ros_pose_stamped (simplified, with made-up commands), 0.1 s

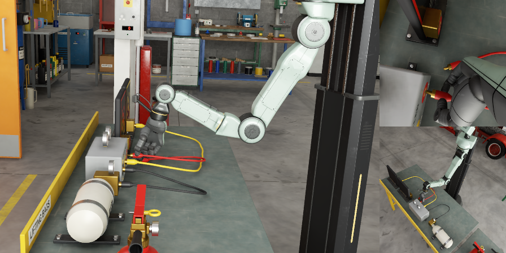R 645 -203 45, 60 37 -71, -42 -61 -67, 5, tips 21 38 129, 24 70 131, 8 55 75, -14 52 67. Base. Camera 1217 1475 632, -41 -88 -25, -91 41 5
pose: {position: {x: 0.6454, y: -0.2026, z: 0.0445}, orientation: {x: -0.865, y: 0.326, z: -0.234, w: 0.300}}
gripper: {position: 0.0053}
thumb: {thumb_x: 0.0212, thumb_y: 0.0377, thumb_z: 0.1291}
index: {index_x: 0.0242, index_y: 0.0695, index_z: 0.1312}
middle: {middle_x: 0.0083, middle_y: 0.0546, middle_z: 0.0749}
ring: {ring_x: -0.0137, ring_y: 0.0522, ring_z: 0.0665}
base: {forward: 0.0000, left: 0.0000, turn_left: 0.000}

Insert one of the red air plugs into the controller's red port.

pose: {position: {x: 0.6491, y: -0.2045, z: 0.0444}, orientation: {x: -0.865, y: 0.326, z: -0.234, w: 0.300}}
gripper: {position: 0.0000}
thumb: {thumb_x: 0.0225, thumb_y: 0.0469, thumb_z: 0.1254}
index: {index_x: 0.0256, index_y: 0.0604, index_z: 0.1268}
middle: {middle_x: 0.0083, middle_y: 0.0546, middle_z: 0.0748}
ring: {ring_x: -0.0137, ring_y: 0.0523, ring_z: 0.0664}
